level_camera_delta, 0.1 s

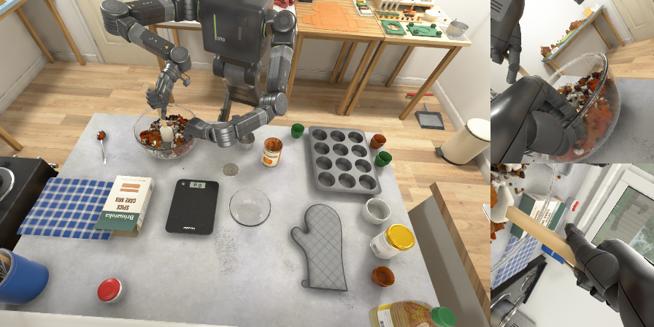R -348 625 689, -90 30 -32, 38 20 -90, 0, tips 63 98 76, 23 45 60, 6 45 54, -12 41 47, -28 38 44. L -176 762 675, -34 91 25, 74 42 -53, 0, tips 17 -39 124, 19 -53 125, 4 -50 125, -13 -47 122, -27 -50 110. Base. Camera 865, 3 82 57, 100 -4 0

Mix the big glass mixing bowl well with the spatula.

R501447531499500500500t501497503i500500497m500502500r500502500l500502499 L500499499500499500500t496466481i501518492m501511494r501502498l501503499 B500500500
